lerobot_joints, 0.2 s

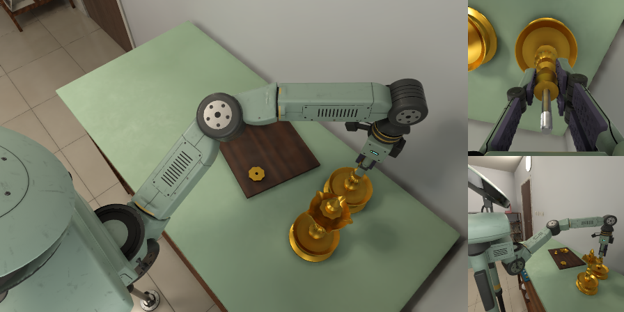R joints -12 120 98 61 60 98 -154, 799 -214 171, 0 0 -100, 96 27 0, 23. Torso joints 618. Base. Camera 278 -312 901, 34 40 -85, 75 -66 -1
{"j1.pos": -12.1, "j2.pos": 119.6, "j3.pos": 97.9, "j4.pos": 60.8, "j5.pos": 60.5, "j6.pos": 97.9, "j7.pos": -154.2, "grip.pos": 19, "t1.pos": 618.1, "forward.pos": 0.0, "left.pos": 0.0, "turn_left.pos": 0.0}

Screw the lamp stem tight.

{"j1.pos": -12.1, "j2.pos": 119.5, "j3.pos": 97.8, "j4.pos": 60.8, "j5.pos": 60.5, "j6.pos": 97.9, "j7.pos": -153.7, "grip.pos": 0, "t1.pos": 618.2, "forward.pos": -0.2, "left.pos": 0.1, "turn_left.pos": 0.0}
